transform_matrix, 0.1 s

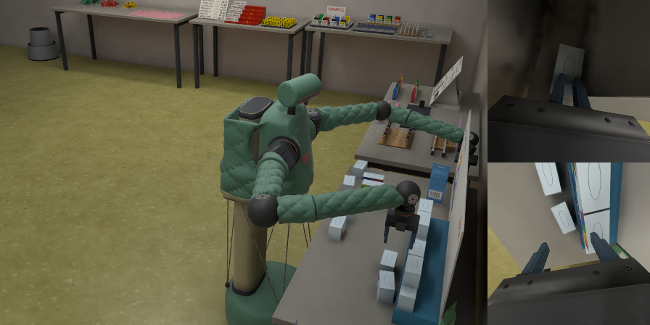R 655 -528 249, 0 0 -100, 100 0 0, 80. L 880 458 82, 0 -67 -74, -100 0 0, 16. Base. Camera 706 -2130 1334, -34 82 -46, 92 39 1
right matrix: 0.003 1.000 0.001 0.655 1.000 -0.003 0.000 -0.528 0.000 0.001 -1.000 0.249; gripper: 0.080
left matrix: -0.003 -1.000 -0.002 0.880 -0.743 0.003 -0.669 0.458 0.669 -0.001 -0.743 0.082; gripper: 0.016
base: 0.000 0.000 0.000

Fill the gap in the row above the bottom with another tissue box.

right matrix: 0.003 1.000 0.000 0.655 1.000 -0.003 0.000 -0.528 0.000 0.000 -1.000 0.249
left matrix: -0.003 -1.000 -0.001 0.885 -0.744 0.003 -0.668 0.459 0.668 -0.001 -0.744 0.082
